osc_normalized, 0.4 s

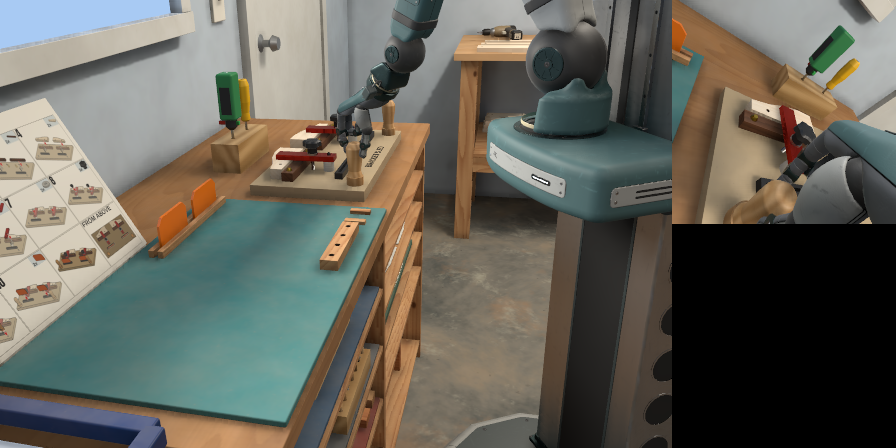R 291 -380 901, 2 -2 -100, 46 -89 3, 16, tips 13 26 125, 15 69 125, 7 45 69. Base. Camera 671 858 1284, -24 -89 -39, -96 27 -3

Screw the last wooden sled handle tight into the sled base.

[0.000, 0.000, 0.000, 0.000, 0.000, 0.000, 0.52, -0.055, -0.146, 0.037, 0.009, 0.137, 0.031, 0.000, 0.000, 0.000, 0.000, 0.000, 0.000]
